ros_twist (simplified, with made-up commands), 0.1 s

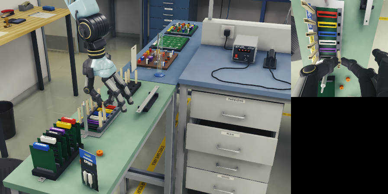R 523 -342 858, 5 -5 -100, 76 -65 7, 1, tips 0 -13 174, 30 95 176, 0 11 177, -30 94 176. Camera 258 -1472 1470, 32 83 -46, 93 -36 0

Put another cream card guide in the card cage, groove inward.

twist: {linear: {x: 0.000, y: 0.000, z: 0.000}, angular: {x: 0.00, y: 0.00, z: 0.00}}
gripper: {position: 0.000}
thumb: {thumb_x: 0.000, thumb_y: 0.000, thumb_z: 0.000}
index: {index_x: 0.000, index_y: 0.000, index_z: 0.000}
middle: {middle_x: 0.000, middle_y: 0.000, middle_z: 0.000}
ring: {ring_x: 0.000, ring_y: 0.000, ring_z: 0.000}
